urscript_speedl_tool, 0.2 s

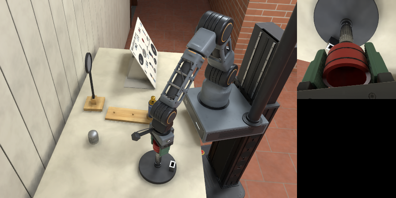R 73 781 598, 0 100 0, -48 0 88, 54. Base. Camera 1753, 2 66 75, 100 -4 0

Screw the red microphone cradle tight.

speedl(in_tool([0.000, 0.000, 0.000, -0.04, 0.00, 2.07]), a=5)
rq_move(136)
set_base([0.000, 0.000, 0.00])
